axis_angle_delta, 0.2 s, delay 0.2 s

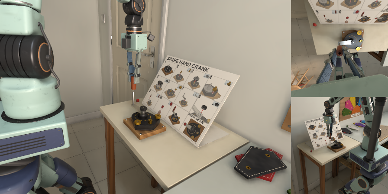R 395 137 196, 1 -3 -100, 29 -96 3, 23. Base. Camera 88 -520 416, 45 80 -39, 88 -47 5

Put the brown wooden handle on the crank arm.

position: -0.1 0.0 -1.2; gripper: 0.0
base: 0.0 0.0 0.0
